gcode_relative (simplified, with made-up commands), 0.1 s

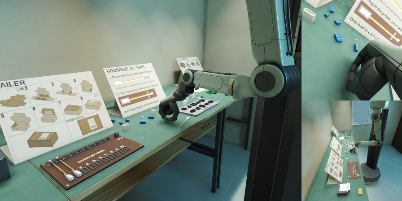R 271 -289 794, 0 0 -100, 62 -78 0, 0, tips 22 46 129, 25 65 131, 8 52 82, -14 49 73. Base. Camera 427 632 1157, -7 -96 -26, -100 8 -2

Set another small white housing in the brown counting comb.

G91 G1 X12.0 Y5.9 Z9.9 A-0.1 B0.0 C4.2 S0.4
M100 (middle) 0.0 0.0 -2.0
M100 (ring) 0.0 0.7 -1.5
